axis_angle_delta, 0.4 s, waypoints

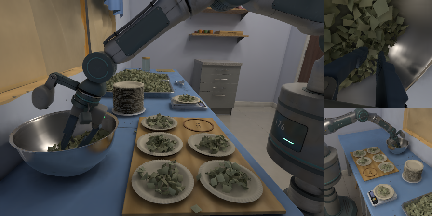R 857 59 60, 44 4 -90, 89 8 44, 26. Base. Camera 617 531 342, -6 -94 -33, -100 5 3

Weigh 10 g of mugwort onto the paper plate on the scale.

position: 4.0 1.2 -2.3; rotation: 0.02 -0.41 0.91 0.3; gripper: 2.7
base: 0.0 0.0 0.0
